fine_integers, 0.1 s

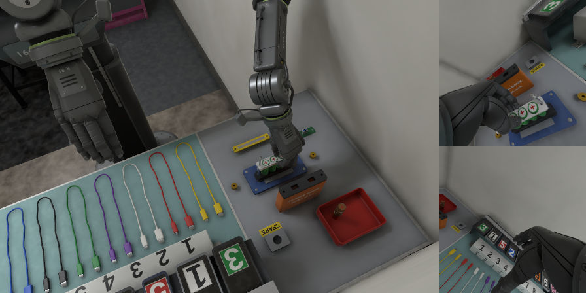R 468 74 380, 0 0 -100, 100 0 0, 81, tips 13 -10 103, 18 89 104, 3 90 105, -11 90 102, -24 88 86. L 498 393 86, -13 -1 -99, -97 -20 13, 11, tips 10 -26 104, 20 -48 105, 5 -51 104, -8 -35 48, -18 -34 44. Base. Camera 805 147 774, -50 16 -85, 39 92 -6
46783,7408,37961,-22212,-22202,35,8060,1253,-1035,10329,1775,8898,10427,330,8962,10528,-1055,8990,10218,-2367,8784,8576,49805,39281,8583,23549,-19263,-1428,1069,978,-2599,10362,1967,-4757,10452,489,-5099,10369,-830,-3485,4776,-1808,-3374,4356,0,0,0

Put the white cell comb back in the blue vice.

46839,7453,37927,-22212,-22197,29,8060,1252,-1034,10329,1776,8898,10428,330,8961,10528,-1055,8989,10218,-2367,8783,8577,49856,39335,8202,23551,-19261,-1420,636,1278,-2599,10362,1967,-5557,10552,489,-5699,10469,-831,-3385,5276,-1808,-3274,4656,-2,-6,-3
